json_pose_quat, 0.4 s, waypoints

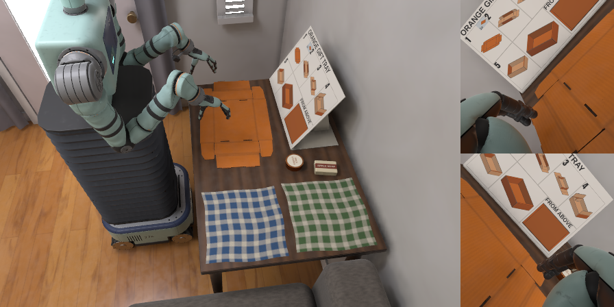R 376 -124 158, 1 0 -100, 100 0 1, 81, tips 13 -10 103, 18 89 104, 3 90 105. L 357 172 124, 1 0 -100, -100 0 -1, 81, tips 13 10 103, 18 -89 104, 3 -90 105. Base. Camera 335 -987 1063, 7 60 -79, 99 -13 -1
{"right": {"position": [0.376, -0.124, 0.158], "rotation": [0.004, 0.707, 0.707, 0.003], "gripper": 0.081, "thumb": [0.013, -0.010, 0.103], "index": [0.018, 0.089, 0.104], "middle": [0.003, 0.090, 0.105]}, "left": {"position": [0.357, 0.172, 0.124], "rotation": [0.004, -0.707, 0.707, -0.003], "gripper": 0.081, "thumb": [0.013, 0.010, 0.103], "index": [0.018, -0.089, 0.104], "middle": [0.003, -0.090, 0.105]}, "base": [0.000, 0.000, 0.000]}

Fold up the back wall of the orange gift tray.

{"right": {"position": [0.390, -0.124, 0.152], "rotation": [-0.002, 0.707, 0.707, -0.003]}, "left": {"position": [0.371, 0.172, 0.119], "rotation": [-0.002, -0.707, 0.707, 0.003]}, "base": [0.046, 0.000, 0.001]}
